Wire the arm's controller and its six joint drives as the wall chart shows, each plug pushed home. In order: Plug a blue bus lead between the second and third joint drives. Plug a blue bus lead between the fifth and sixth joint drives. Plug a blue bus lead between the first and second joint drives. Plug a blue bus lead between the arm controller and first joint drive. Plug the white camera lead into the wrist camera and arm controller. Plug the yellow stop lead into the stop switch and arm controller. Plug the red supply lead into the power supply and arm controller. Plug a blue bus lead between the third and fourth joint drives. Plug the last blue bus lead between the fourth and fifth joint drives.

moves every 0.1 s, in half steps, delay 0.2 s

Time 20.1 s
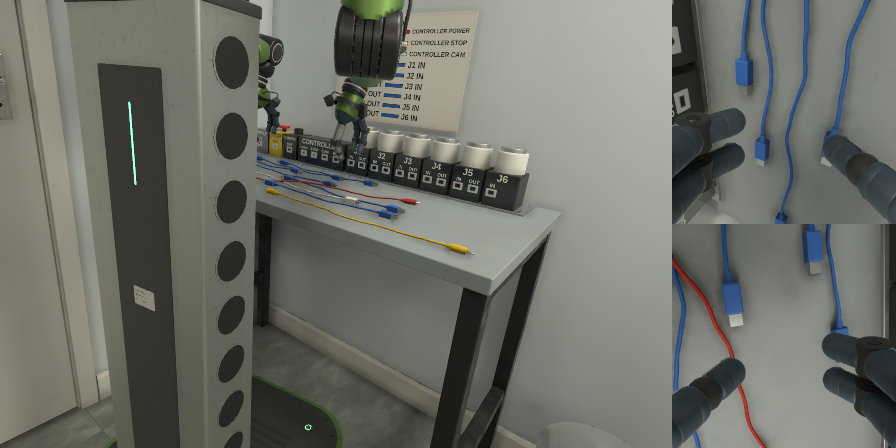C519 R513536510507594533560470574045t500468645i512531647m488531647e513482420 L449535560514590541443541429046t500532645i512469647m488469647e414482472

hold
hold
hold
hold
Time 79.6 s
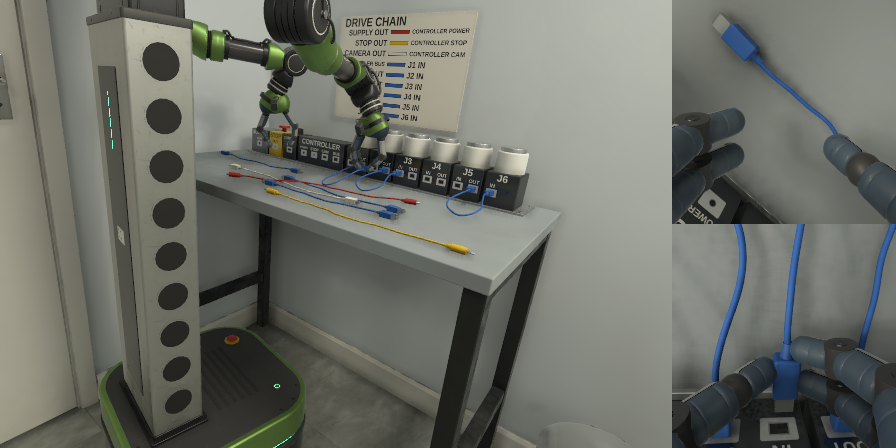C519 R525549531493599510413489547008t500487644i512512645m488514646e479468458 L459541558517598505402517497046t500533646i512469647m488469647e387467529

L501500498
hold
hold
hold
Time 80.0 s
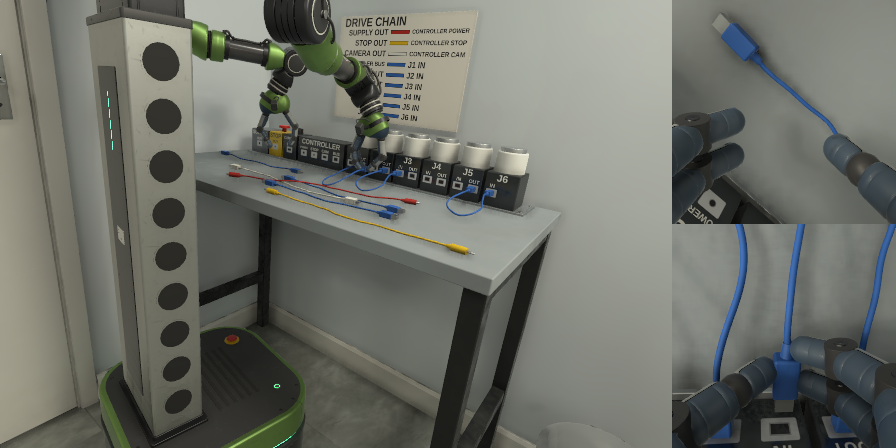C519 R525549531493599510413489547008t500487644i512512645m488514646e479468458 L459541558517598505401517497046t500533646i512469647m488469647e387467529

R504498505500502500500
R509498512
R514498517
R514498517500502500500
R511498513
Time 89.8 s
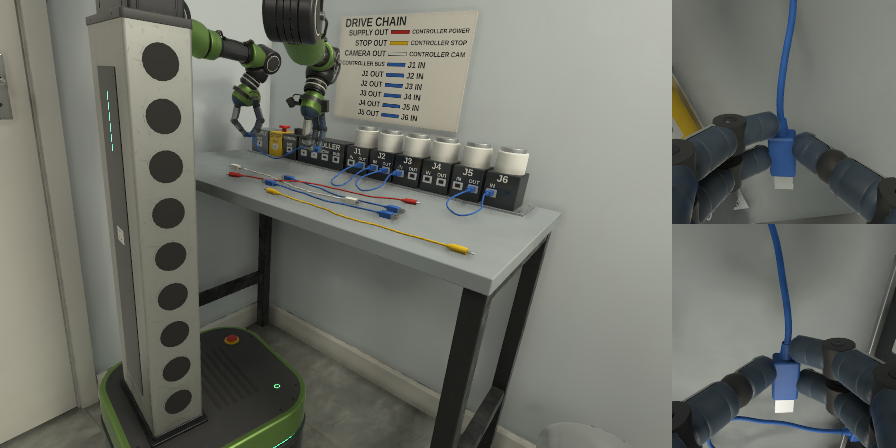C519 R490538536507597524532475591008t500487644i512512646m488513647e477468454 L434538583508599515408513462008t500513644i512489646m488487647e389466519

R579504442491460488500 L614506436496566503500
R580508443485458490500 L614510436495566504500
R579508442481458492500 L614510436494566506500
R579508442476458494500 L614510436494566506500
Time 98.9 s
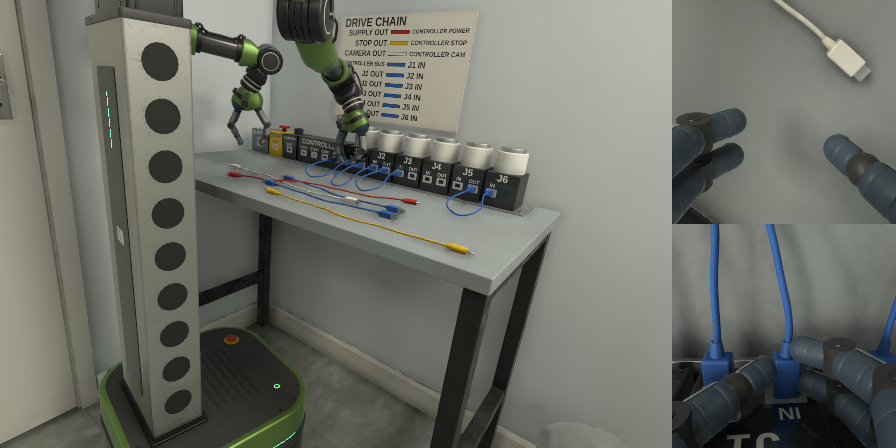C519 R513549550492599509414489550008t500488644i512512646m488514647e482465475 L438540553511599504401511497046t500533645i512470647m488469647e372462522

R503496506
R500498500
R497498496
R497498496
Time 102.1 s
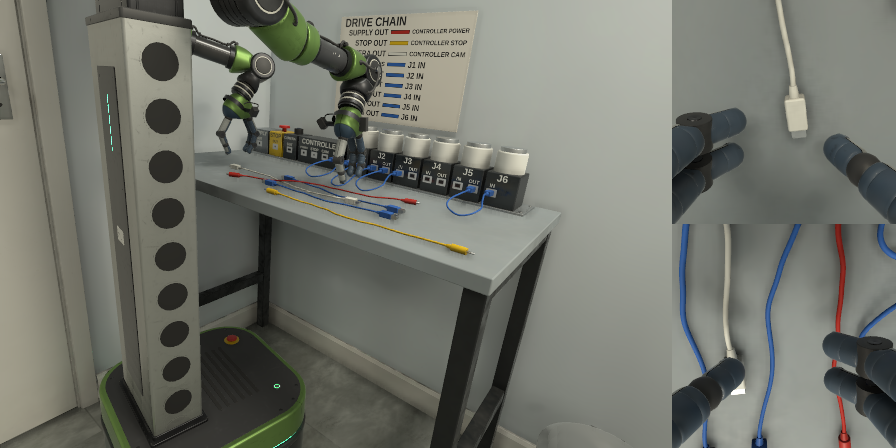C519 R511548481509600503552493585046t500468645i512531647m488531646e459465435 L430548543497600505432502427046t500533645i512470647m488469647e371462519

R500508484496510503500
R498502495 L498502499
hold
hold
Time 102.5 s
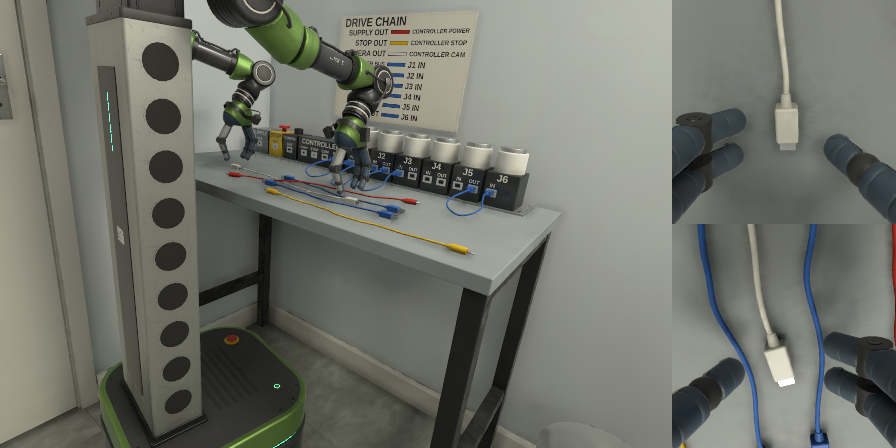C519 R512551475506600498563498577046t500468645i512531647m488531646e459465437 L430551542496600504437500423046t500533645i512470647m488469647e372462519

hold
R502502496500490500500t500505500i500495500m500492500 L502504496500492500500t500492500i500505500m500505500
R503506495499482502500m500490500 L503508495500484500500t500490500
R502508492498474504500t500505500i500495500m500495500 L504510493500480500500t500495500i500505500m500505500
R501510494496472503500t500505500i500495500m500495500 L506512494498480499500t500496500i500505500m500505500
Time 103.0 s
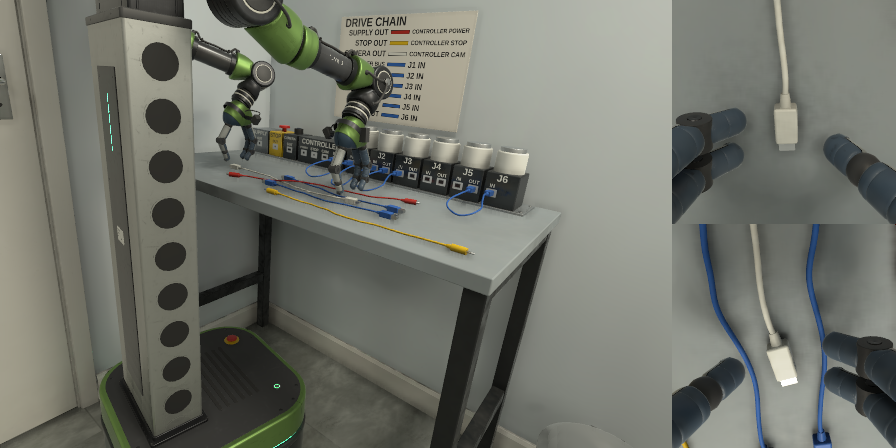C519 R512551474506600498561498579042t500470646i512529647m488528646e459465436 L430551542496600504438500421041t500529645i512471647m488471647e372462519

R501520494t500505500i500495500 L505520496499486497500t500498500i500505500m500505500
R499528497t500504499i500497499m500496499 L501528498i500501500m500501500
R500528500500496500500t500502500i500497500m500499500 L500528500t500493498i500505499m500505499
R500522500t500505499i500496499m500497499 L500522500t500498499i500502499m500502499
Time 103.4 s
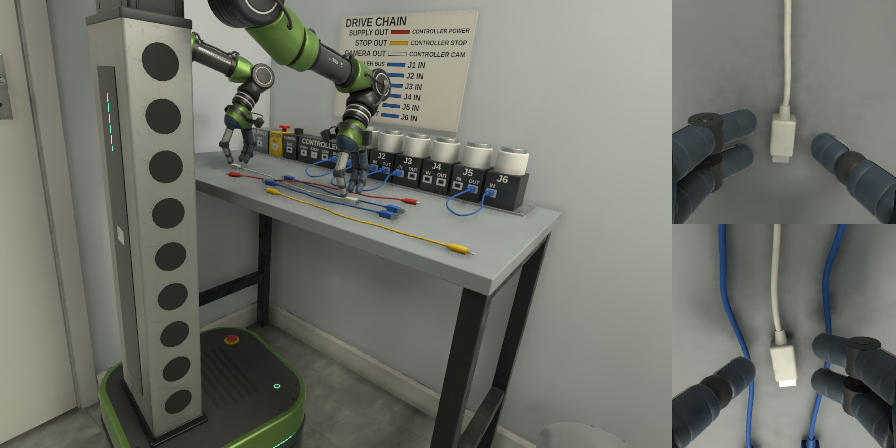C519 R512554473505600497550500587030t500476645i512523647m488522646e460466437 L431554541496600503447500415030t500523645i512477647m488476647e373462519

Rt500499500i500501500m500501500 Lt500494498i500506499m500506499
Rt500500501i500500501 Lt500503501i500499500m500500501
Rt500498501i500501501m500501501 L498502499i500498501
Lm500498501
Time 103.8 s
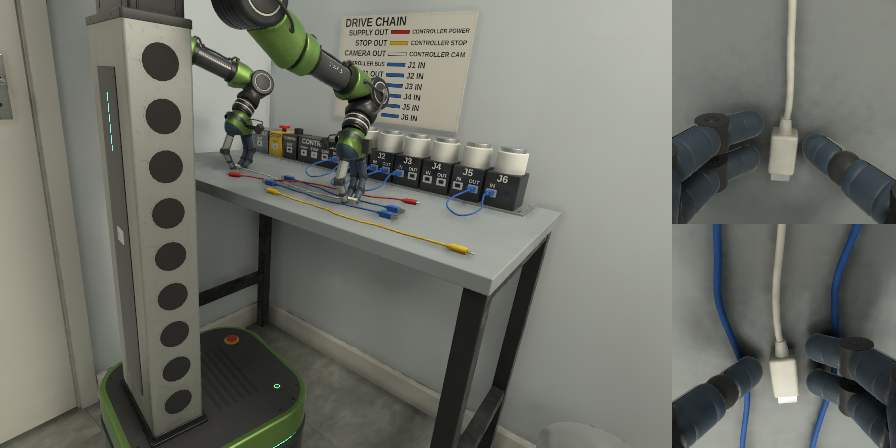C519 R512557473505600498549500587025t500478645i512521646m488521646e461466438 L431557541496600503447500415021t500519644i512481646m488480646e374463519

Ri500502501
Li500497501
Rt500504500i500496500m500495500 Lt500497501i500503501m500505500
R498504499t500505500
Rm500495500 Lm500505500
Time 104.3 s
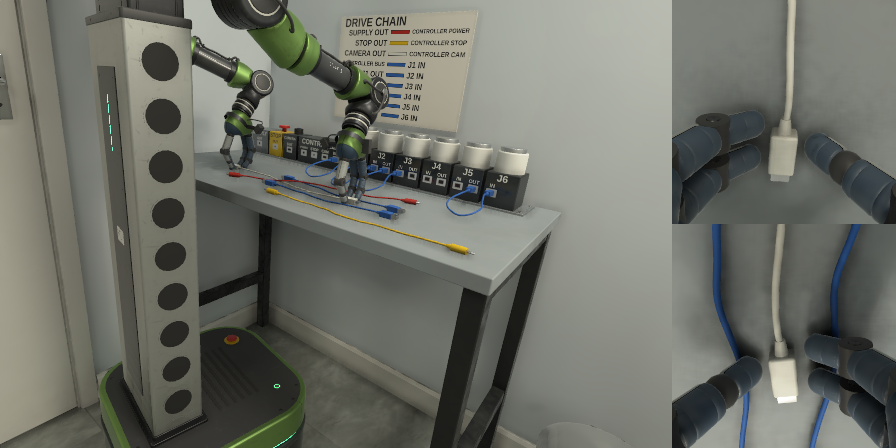C519 R512557474505600498549500587025t500478645i512520646m488521647e461466438 L431557541496600503447500415024t500521645i512480646m488479647e374463519

Rt500505500i500496500m500495500 L497504501t500495500i500505500m500505500
Rt500505500i500496500m500495500 Lt500495500i500505500m500505500
Rm500495500 Lt500495500i500505500m500505500
R500504500t500500501i500496501m500498500 Lt500495500i500505500m500506500
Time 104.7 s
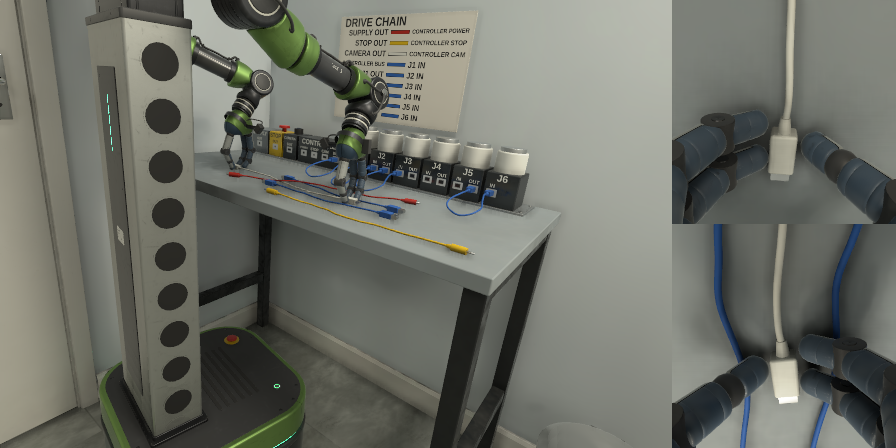C519 R512557473505600498549500587016t500483645i512516646m488515647e461466437 L431557541496600502447500415016t500518646i512483647m488485647e374463519

Rt500499500i500496501m500500499 Lt500500499i500505500m500500499
Ri500496500 Lt500501500i500505500m500500499
Rt500504498i500499499m500496498 Lt500495498i500502499m500505498
Rt500512496i500495498m500491498 L498504499t500488496i500505498m500510497
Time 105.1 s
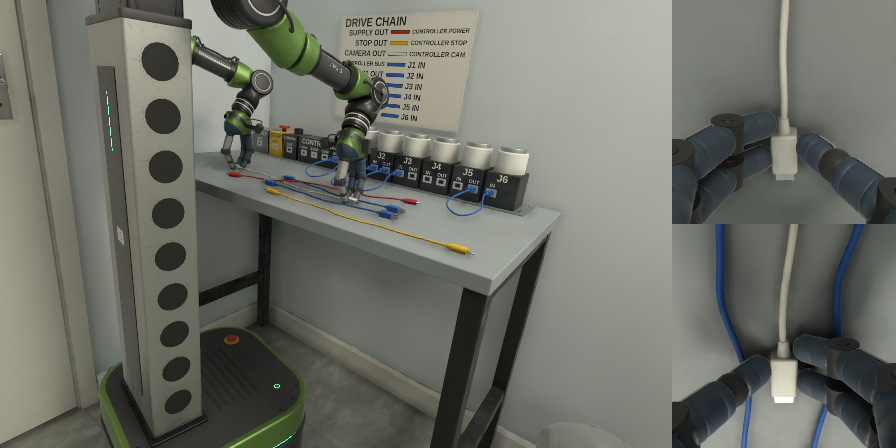C519 R512557473505600498549500587013t500483646i512513647m488514647e461466438 L431557541496600502447500415012t500516646i512488647m488487647e374463519

Rt500517493i500491496m500487496 Lt500482493i500510495m500514495
Rt500516493i500489496m500487495 Lt500483493i500512495m500514495
Li500511495
hold
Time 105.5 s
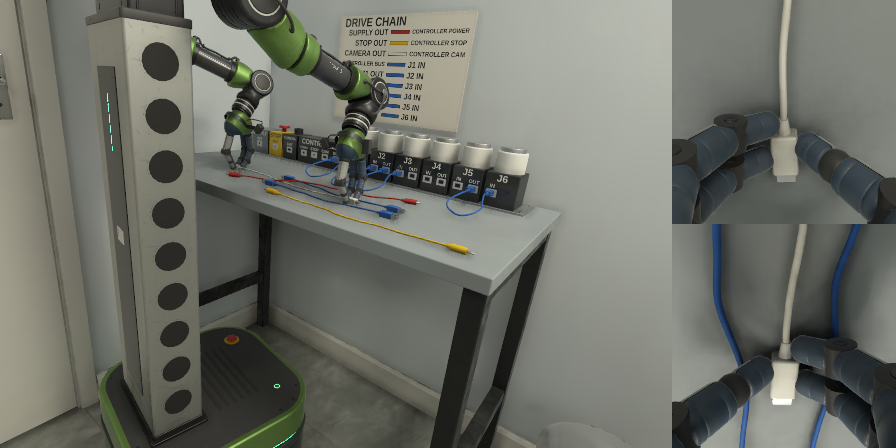C519 R512557473505600498549500587009t500487644i512512646m488513646e460466437 L431557541496600502447500415008t500514645i512489646m488488647e374463519

hold
R495472502 L504472497
R491440509502498496500 L505440498502504501500
R486414526509490491500 L513414509506518494500
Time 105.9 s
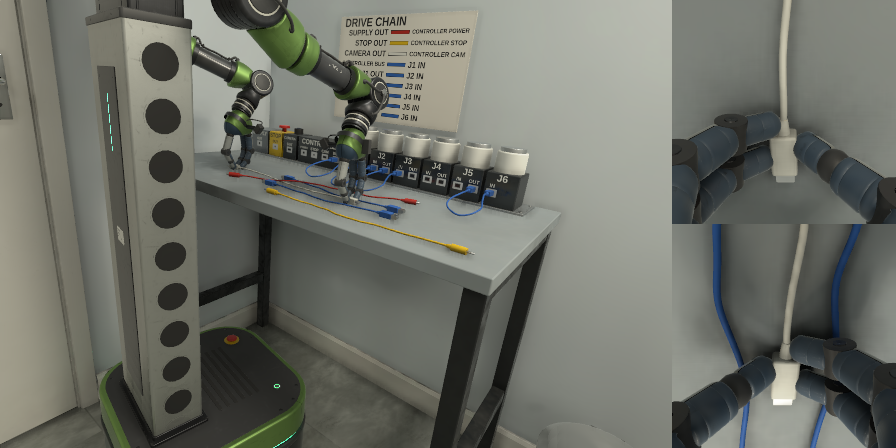C519 R512557473505600498549500587008t500487644i512512646m488513646e460466437 L431557541496600503447500415008t500514645i512489646m488487647e374463519

R479408543517482486500 L517408523509534487500
R474414556522476485500 L519414533515548481500
R475422564522472485500 L521422541517554477500
R475430568522470489500 L521430545520556479500
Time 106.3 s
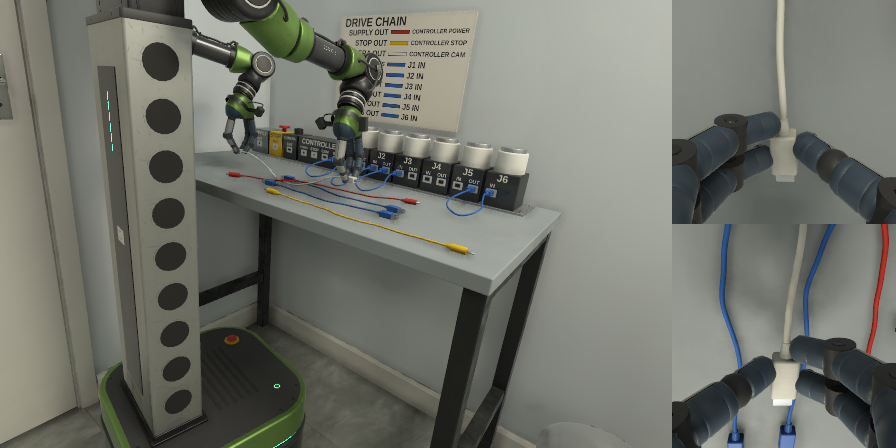C519 R509542480511599506541490591008t500487644i512512646m488513646e457463429 L434542544503600507435508425008t500514645i512489646m488487647e369461518

R476436571521468491500 L524436549521558482500
R476452574517468493500 L524450549519560490500
R475470575514468496500 L524468552515562497500
R476488578508468498500 L526488553513562505500
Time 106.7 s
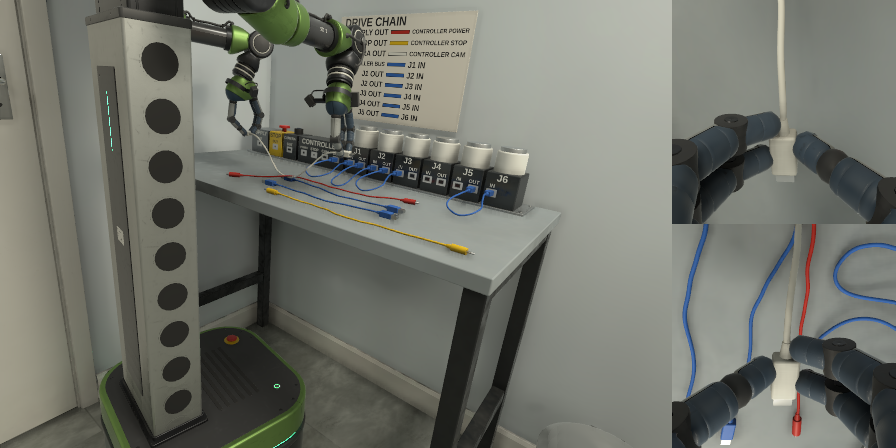C519 R505531492515597520523477595008t500487644i512512646m488513646e460462423 L437531552518597515415523452008t500514645i512489646m488487647e365459516

R476498578504466500500 L528500554510562510500
R477506576503466499500 L528506554506562514500
R477508576500468500500 L528508554502562517500
R475508575500468500500 L526506553498562521500
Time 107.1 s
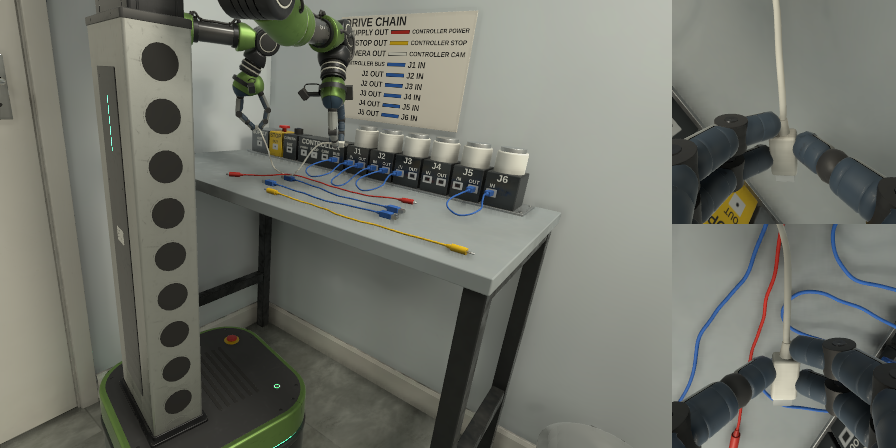C519 R501530505512596526504474596008t500487644i512512646m488513646e468464427 L442530561520597513403521488008t500514645i512489646m488487647e371462519

R476506574498470499500 L527506551495560522500
R475508573498468499500 L527506551496560520500
R475508575496468498500 L527510551495562513500
R474514577494468499500 L526524553497564505500
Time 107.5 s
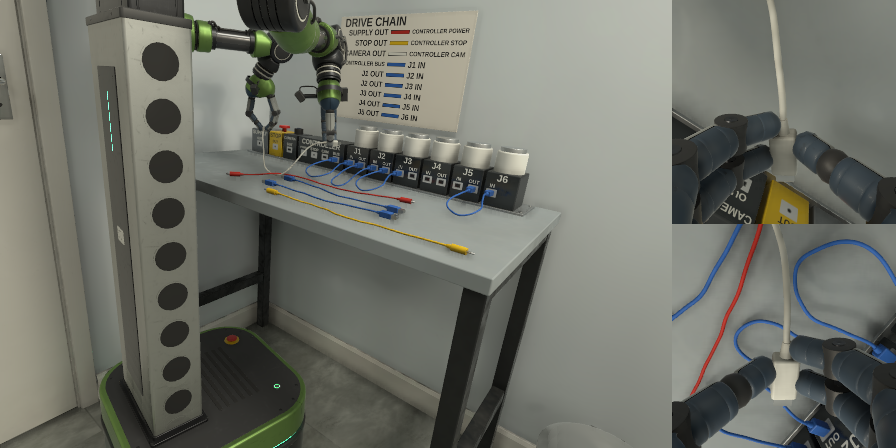C519 R497531518508596526487475596008t500487644i512512646m488513646e473467436 L447531570511599505403510522008t500514645i512489646m488487647e382465523

R473518579491468500500 L525540554499564502500
R474524577487468500500 L525562554501564498500
R476526574484470500500 L528576554499560497500
R483520552488478501500 L524578545499544497500
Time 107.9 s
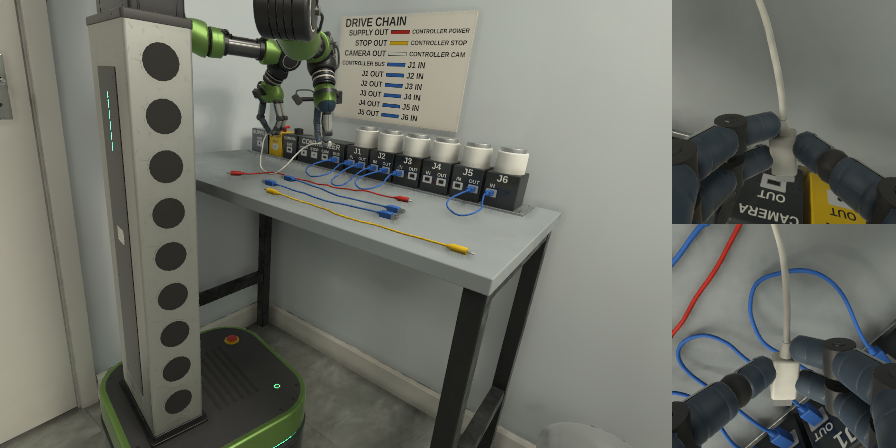C519 R493534531504597523468480593008t500487644i512512646m488513646e476468450 L451537580509600499418508556008t500514645i512489646m488487647e388467525

R489510528493488501500 L519566533
L511542517
R498500499500498500500 L504520505
hold
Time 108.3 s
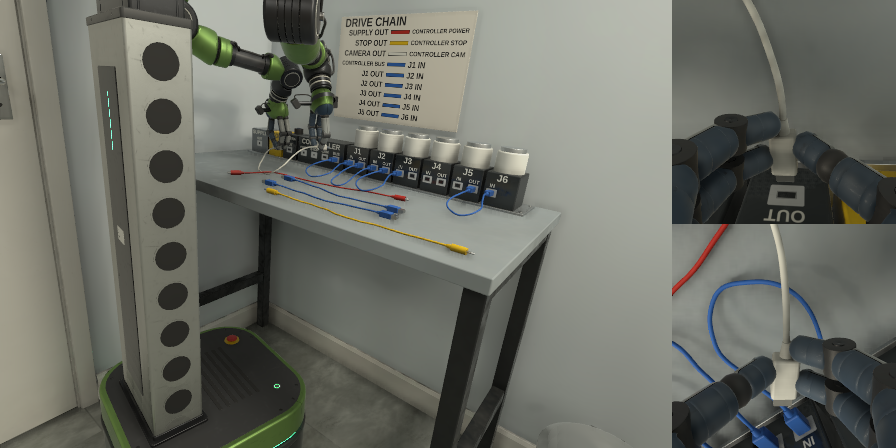C519 R491537538502599517459485590008t500487644i512512646m488513646e477468459 L455549586510599496430509571008t500514645i512489646m488487647e394468528

hold
hold
hold
L506496506501500498500
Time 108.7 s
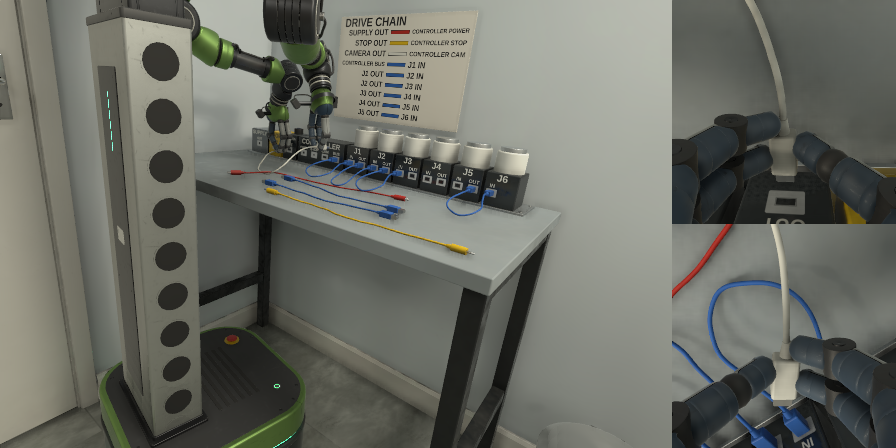C519 R491537538502598517459485590008t500487644i512512646m488513646e477468459 L455550586510599497430509571008t500514645i512489646m488487647e394468528

L509494512499500497500
L513494514
L511496513
L510498510
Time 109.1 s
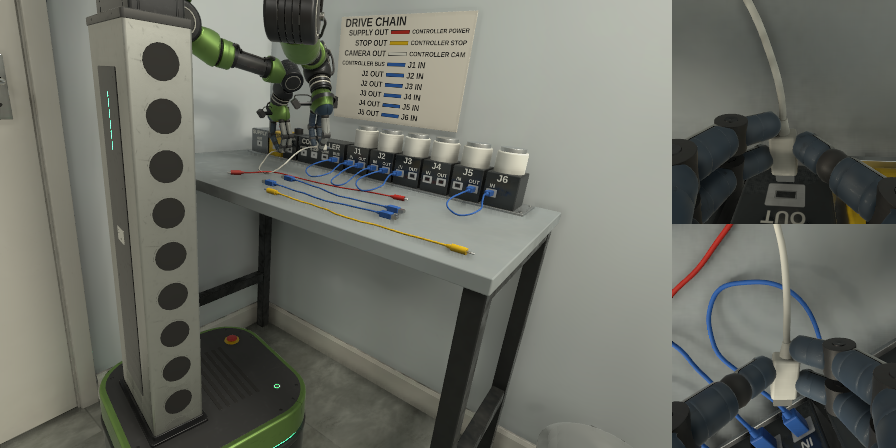C519 R491537538501598517459485590008t500487644i512512646m488513646e477468459 L456549588511599497430510571008t500514645i512489646m488487647e395468529

L509498509
L509498509
L507498508
L505500507
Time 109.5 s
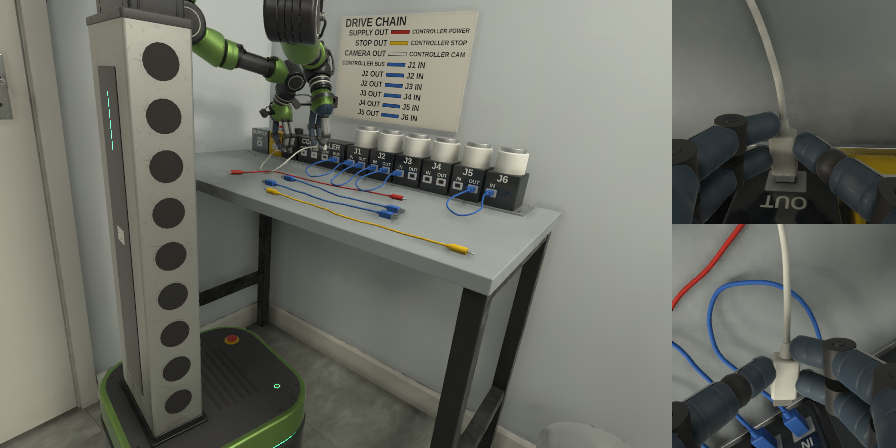C519 R491537538501598517459485590008t500487644i512512646m488513646e477468459 L458549590511599496430510571008t500513645i512489646m488487647e397468530

hold
hold
L504498505
hold
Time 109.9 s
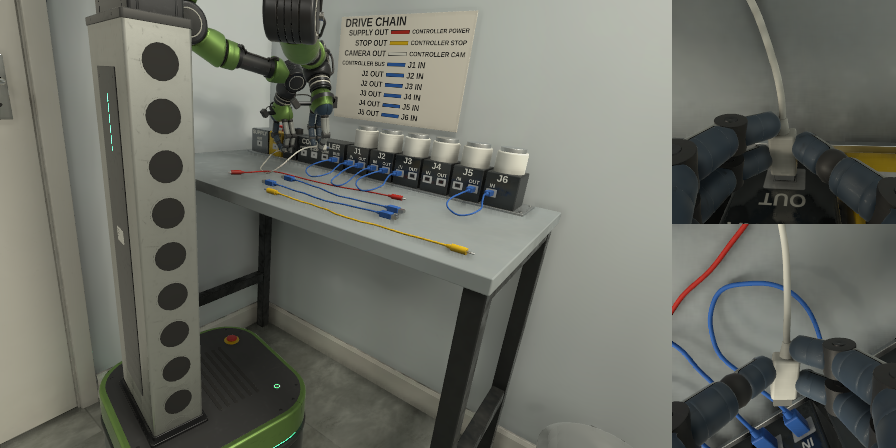C519 R491537538502598517459485590008t500487644i512512646m488513646e477468459 L458549590511599496430510571008t500513645i512489646m488487647e398468531

hold
L507498508
L509498512
L513496514
L516496517
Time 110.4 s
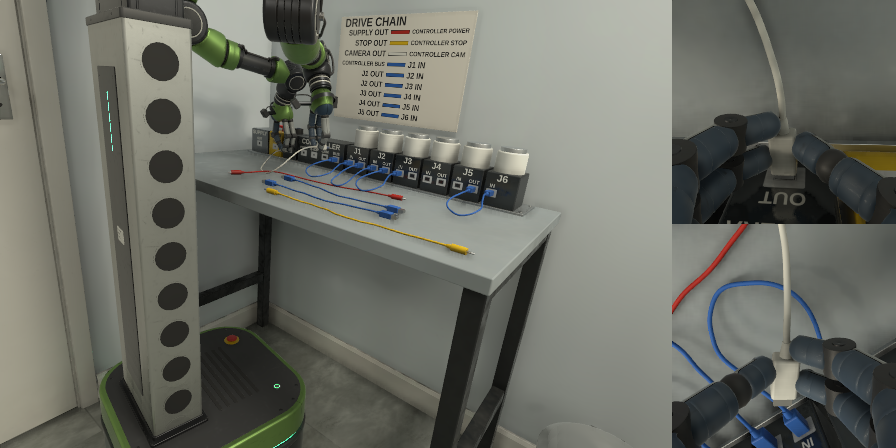C519 R491537538502598517459485590008t500487644i512512646m488513646e477468459 L458549590510599496430510571008t500513645i512489646m488487647e398468531

L519496519
L518496521
hold
hold
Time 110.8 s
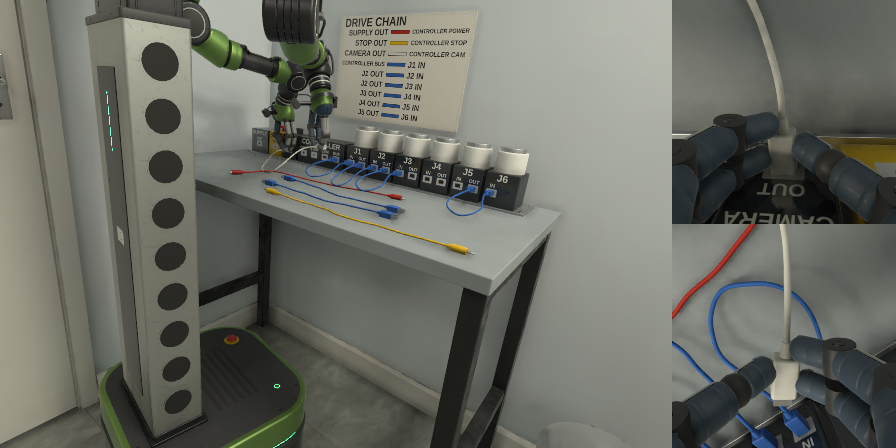C519 R490537538502598517459485590008t500487644i512512646m488513646e477468459 L459549592510599495430510571008t500513644i512489646m488487647e400468532

L510498510
L508498506
L504500500
L500500496
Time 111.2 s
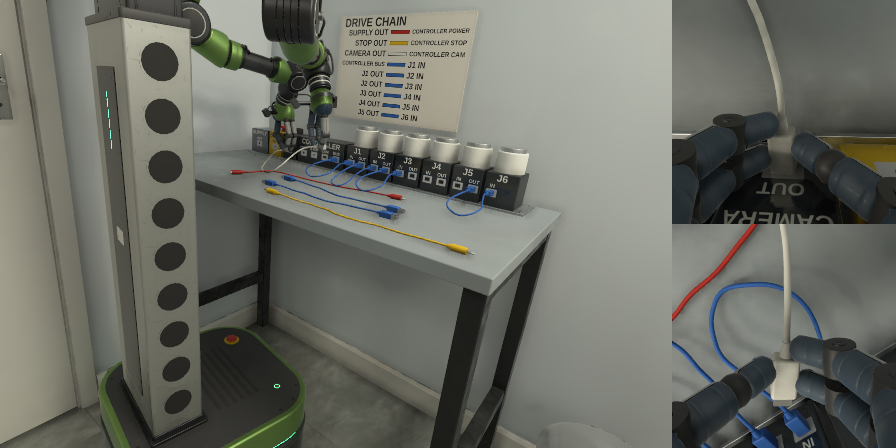C519 R490537538502598517459485590008t500487644i512512646m488513646e477468459 L459549592510599496430510571008t500513644i512489646m488487648e400468532

hold
hold
hold
R499498497
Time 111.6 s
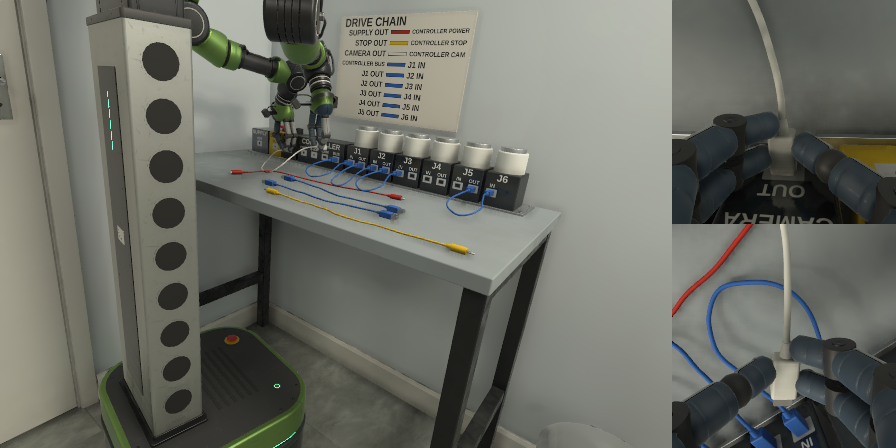C519 R491537538501598517459485590008t500487644i512512646m488513646e477468459 L459549591511599496430510571008t500513644i512489646m488487647e399468531

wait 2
L502496496t500488495i500508497m500512495
R500500500500498500500 L503490495t500500498i500497499m500500497
R499500502 L504478493t500514501i500485501m500487499
R498500504500496500500 L499466490t500518501i500480501m500482499
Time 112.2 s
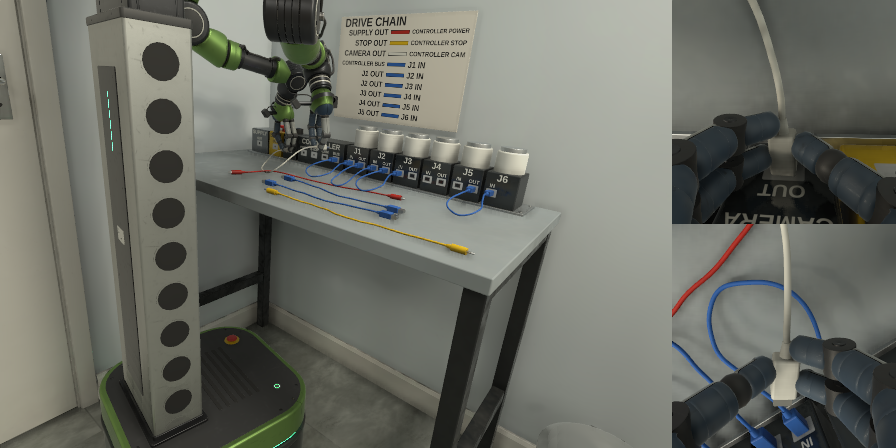C519 R491537538501598517459485590008t500487644i512512646m488513646e477468459 L459549591511599496430510571008t500513645i512489646m488487647e399468531

R497500505500492500500 L480456478500496500500t500519501i500482501m500482500
R496502512500486500500 L455456465500488500500t500510500i500490500m500490500
R491506525500474500500 L432466454501472503500t500503500
R488510539498462499500 L414482449502454505500i500499500
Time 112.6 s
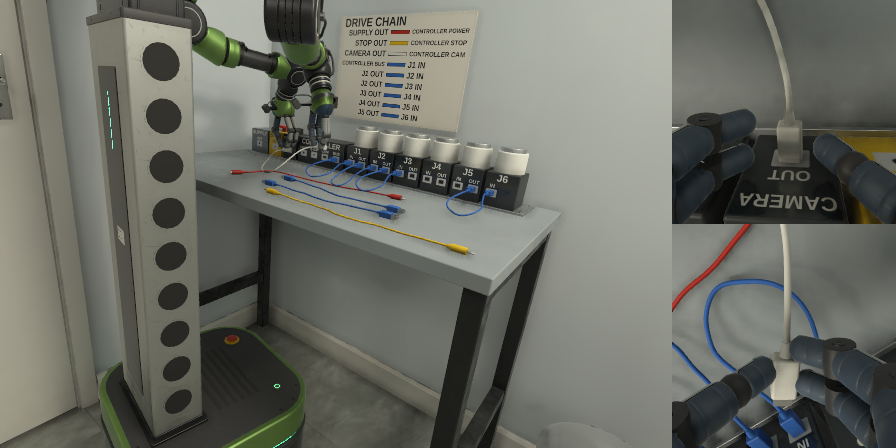C519 R491537539501599517456485589008t500487644i512512646m488513646e477468460 L458543589511599497430510570043t500531645i512471647m488471646e395468528

R487512550497452501500 L406494452500444509500
R487514554496450500500 L403500452500438509500
R487514554498448499500 L405502453500438509500
R488514552498448499500 L404502451499438511500
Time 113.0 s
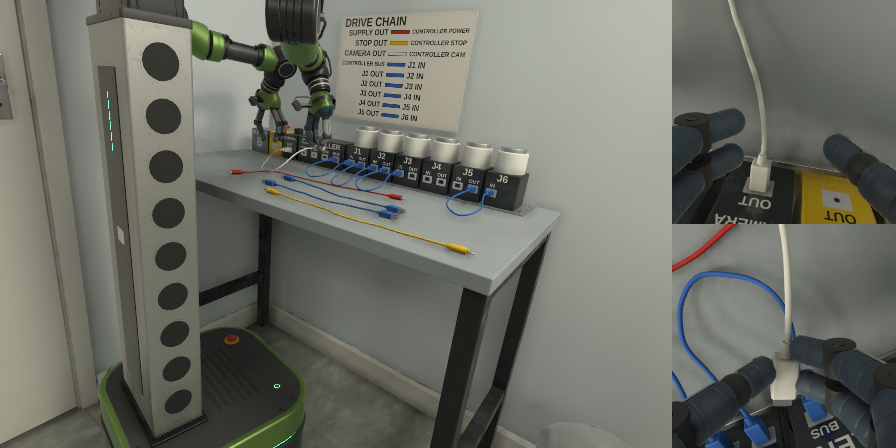C519 R489539546497599515438486577008t500487644i512512646m488513646e476467467 L444540581509600500414508550046t500532645i512469646m488469646e386466521

R489518553498448499500 L404502451497438510500
R492524553498454499500 L407500452495440509500
R500536543499466497500 L425500462496452507500
R506544531 L449500473497468505500
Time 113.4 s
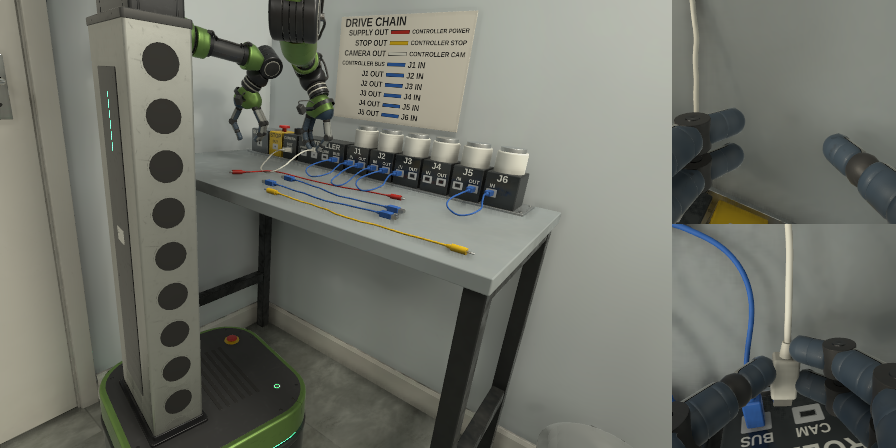C519 R487542556493599512417488555008t500487644i512512646m488513646e476465476 L428541574503600501401503515046t500532645i512469646m488469646e380463513

R507534517 L474500486499484502500
R505518507
R502504501502500501500
hold
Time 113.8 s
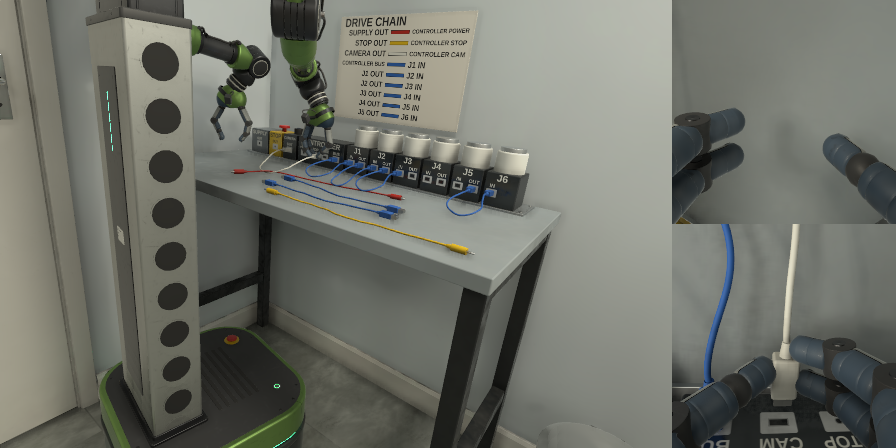C519 R487549561493599511412489545008t500487644i512512646m488513646e476463482 L419541569501600500400501497046t500532645i512469646m488469646e379462509

hold
hold
hold
hold
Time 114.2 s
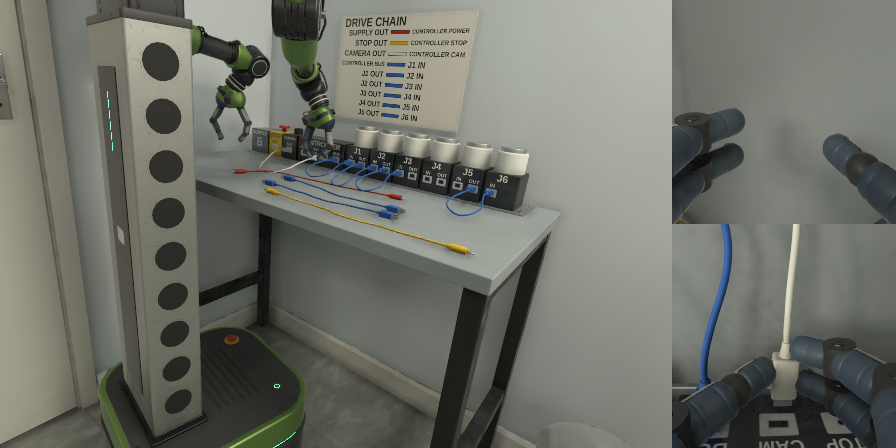C519 R488549561492599511412488545008t500487644i512512646m488513646e476463481 L419541569501600500400501497046t500532645i512469646m488469646e379462509

R501500498
R504500505498504499500
R509500512498506499500
R514498517
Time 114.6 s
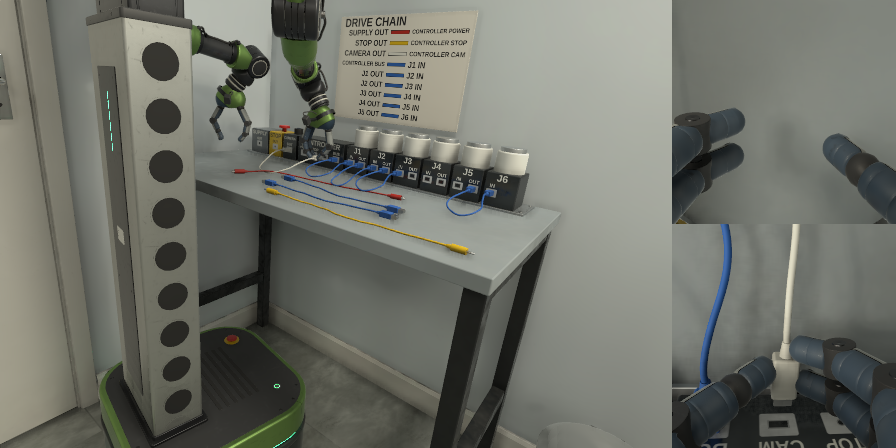C519 R488549561492599511412488545008t500487644i512512646m488513646e476463482 L419541569501600500400501497046t500532645i512469646m488469646e379462509

R514498517
R511498513
R509498512
R509498509
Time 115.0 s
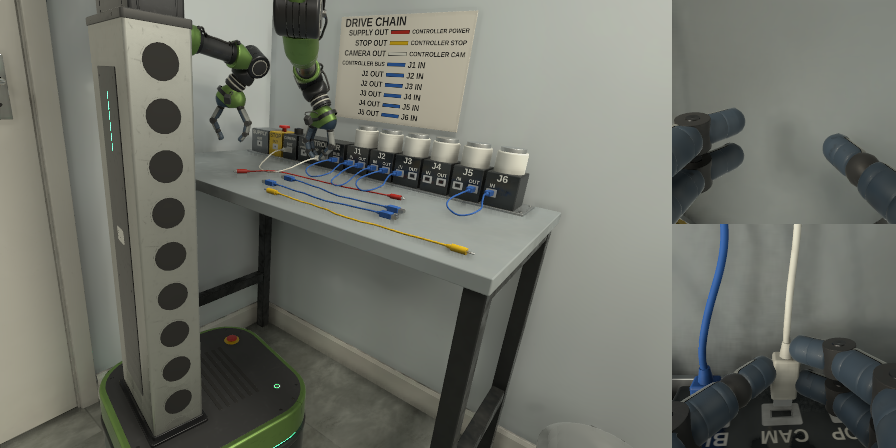C519 R490549564493599510413489548008t500487644i512512646m488513646e477462486 L419541569501600500400501497046t500532645i512469646m488469646e379462509

R507498508
R506498506501500498500
hold
hold
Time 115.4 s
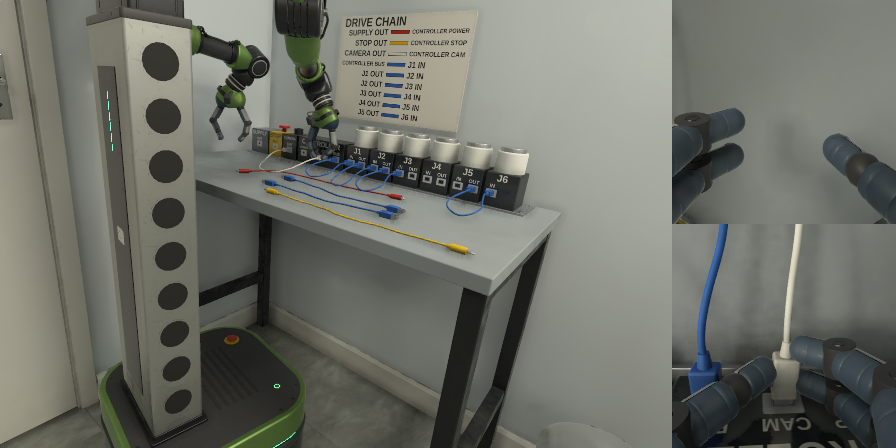C519 R491549565493599510413489548008t500487644i512512646m488513646e477461488 L419541569501600500400501497046t500532645i512469646m488469646e379462509

hold
hold
hold
R507498508
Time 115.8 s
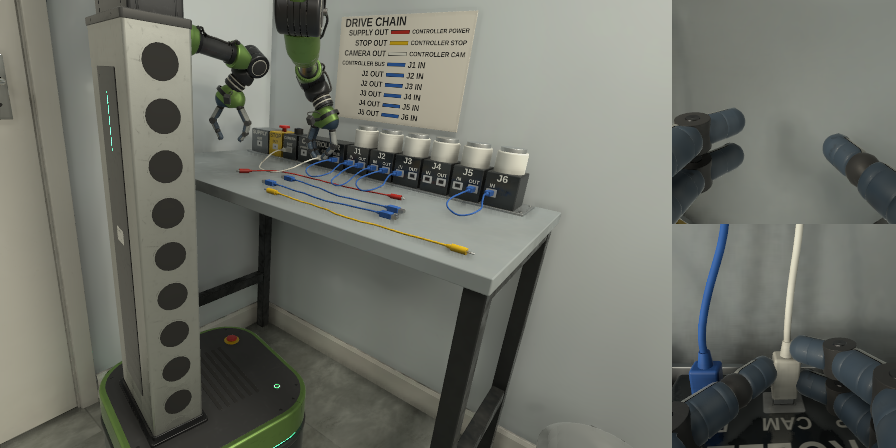C519 R491549565493599510413489548008t500487644i512512646m488513647e477461488 L419541569501600500400501497046t500532645i512469646m488469646e379462509

R509498512
R512498516
R513496518
R516496520
R516496520
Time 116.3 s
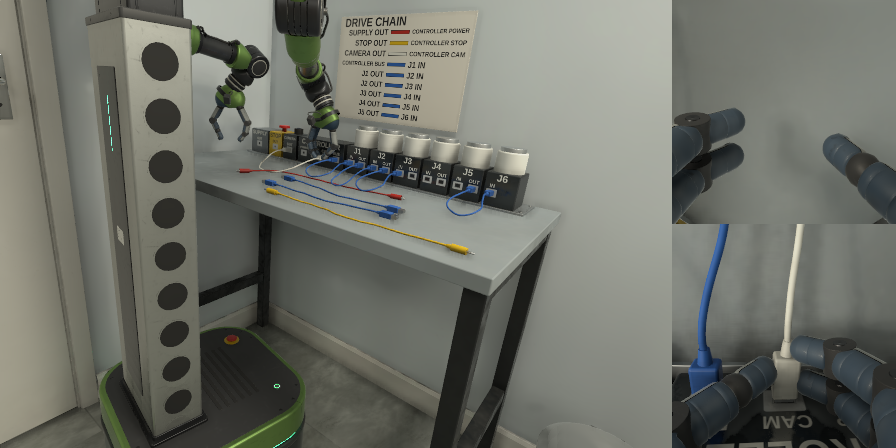C519 R491549566493599509413489547008t500488644i512512646m488513647e477460489 L419541569501600500400501497046t500532645i512469646m488469646e379462509

R514496517
hold
R509496512
R503498506
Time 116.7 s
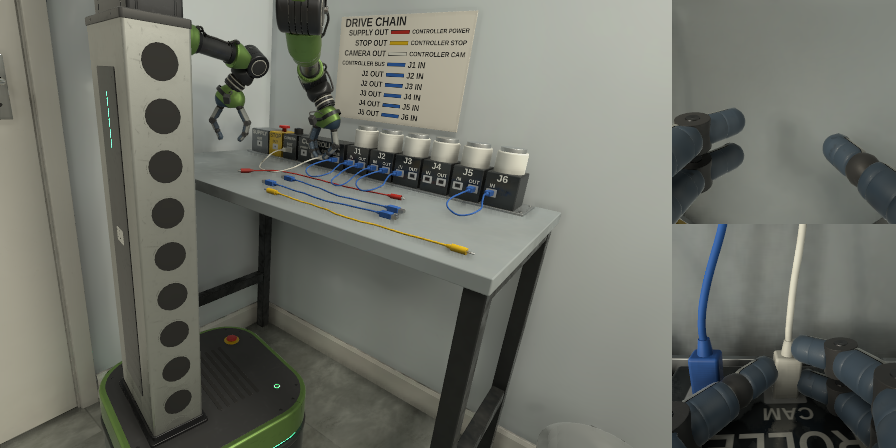C519 R492549567493599509413489547008t500488644i512513646m488514647e478460491 L418541569501600500400501497046t500532645i512469646m488469646e379462509

R499498502
R496500498
R497500496
hold
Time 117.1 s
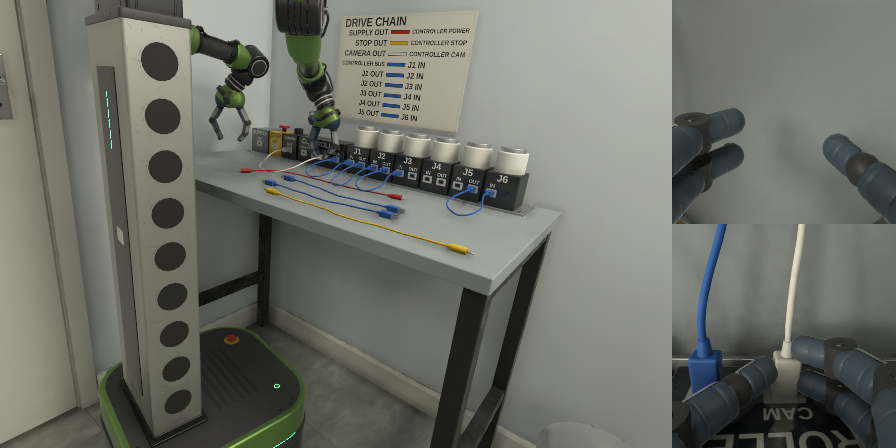C519 R492549567493599510413489547008t500488644i512513646m488514647e477460489 L419541569501600500400501497046t500532645i512469646m488469646e379462509

hold
hold
R498496499t500510496i500492497m500489496
R496490500t500495500i500505500m500503499
R494478499t500479502i500520501m500519500
